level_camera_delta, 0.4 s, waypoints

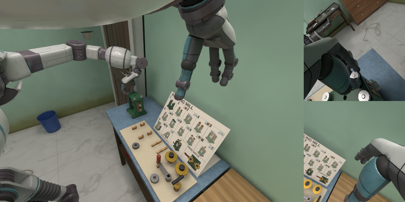R 121 154 302, 0 100 0, 83 0 55, 119, tips 21 -14 152, 30 130 154, 6 130 155. L -185 537 941, 1 100 0, 91 -1 41, 14, tips 22 -41 153, 33 -76 155, 8 -76 154. Camera 721, -1 56 83, 100 1 0

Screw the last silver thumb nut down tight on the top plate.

R500501500500500500500t500500500 L499500500500501500498t500501500i500500500
